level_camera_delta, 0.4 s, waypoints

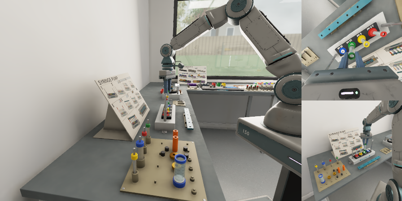R 98 169 838, 1 100 -1, -61 0 -79, 21. Camera 338, 0 26 96, 100 1 0

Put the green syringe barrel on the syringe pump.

R500517499500500500479
